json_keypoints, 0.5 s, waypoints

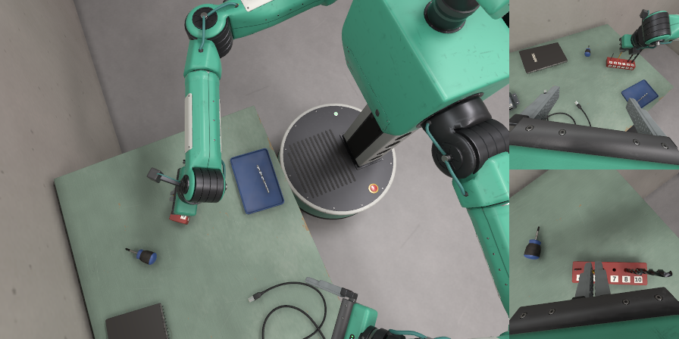R 702 65 964, 44 -23 -87, -45 -89 0, 4. L 523 415 1163, 56 -53 -64, -67 -74 2, 110. Camera 572 282 1820, -10 -23 -97, -93 37 1
{"right": {"points": [649.4, 92.5, 1068.0, 707.3, 76.2, 963.5, 696.2, 54.4, 963.6]}, "left": {"points": [455.0, 478.0, 1239.6, 478.9, 366.6, 1164.6, 566.2, 462.9, 1161.9]}}

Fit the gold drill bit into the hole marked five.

{"right": {"points": [656.7, 102.6, 1061.8, 714.0, 84.4, 957.5, 705.0, 66.5, 957.6]}, "left": {"points": [455.1, 478.0, 1239.8, 479.1, 366.6, 1164.7, 566.3, 463.0, 1162.2]}}
